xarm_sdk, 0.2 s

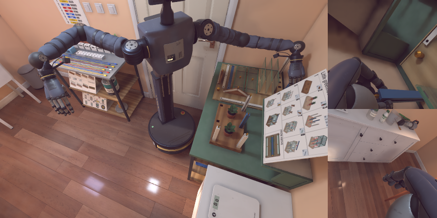R 160 -620 358, 0 0 -100, 100 0 0, 96, tips 15 -12 123, 21 106 124, 4 106 125, -13 107 122, -28 104 102. L 509 636 159, 25 23 -94, -67 75 0, 7, tips 15 -30 125, 15 -60 127, 6 -43 74, -10 -40 66, -21 -39 59. Base. Camera 835 -378 913, -58 22 -79, 44 89 -8
right.set_servo_cartesian([160.4, -620.3, 357.7, -179.9, 0.0, 90.1])
right.set_gripper_position(850)
right.move_thumb(15.0, -12.1, 123.0)
right.move_index(21.1, 105.7, 124.2)
right.move_middle(4.0, 106.4, 125.3)
right.move_ring(-12.5, 106.7, 121.6)
right.move_little(-28.2, 104.4, 102.2)
left.set_servo_cartesian([508.5, 636.5, 159.0, 179.9, 19.8, -138.2])
left.set_gripper_position(58)
left.move_thumb(14.7, -30.2, 124.9)
left.move_index(15.5, -60.1, 126.7)
left.move_middle(5.9, -43.4, 73.9)
left.move_ring(-9.9, -40.1, 66.1)
left.move_little(-21.1, -38.7, 59.3)
base.move(0.0, 0.0, 0.0)

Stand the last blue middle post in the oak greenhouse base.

right.set_servo_cartesian([160.4, -620.2, 357.8, -179.9, 0.0, 90.1])
right.move_thumb(14.9, -12.0, 123.1)
right.move_index(21.1, 105.6, 124.3)
right.move_ring(-12.6, 106.7, 121.6)
left.set_servo_cartesian([508.5, 636.6, 158.7, 179.9, 19.8, -138.2])
left.set_gripper_position(0)
left.move_thumb(16.7, -42.1, 120.9)
left.move_index(17.5, -48.1, 121.7)
left.move_middle(5.9, -43.4, 70.9)
left.move_ring(-9.9, -40.2, 63.1)
left.move_little(-21.1, -39.7, 57.3)
base.move(-0.1, 0.0, 0.0)
